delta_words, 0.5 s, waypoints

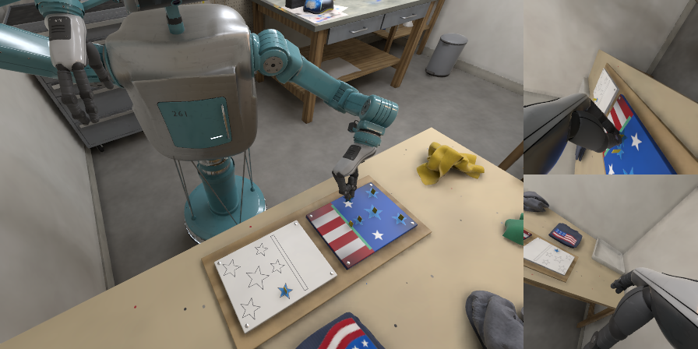R -319 261 433, 0 100 0, 12 0 -99, 96, tips 15 -12 123, 21 106 124, 4 106 125. L 220 547 408, 19 91 -38, 84 5 54, 0, tips 15 -39 125, 17 -49 125, 7 -43 70. Camera 615, -2 75 66, 100 2 0

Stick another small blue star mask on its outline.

R right 0 L left 106 up 5 near 59 tipaway 0t502487495i501507496m500500495
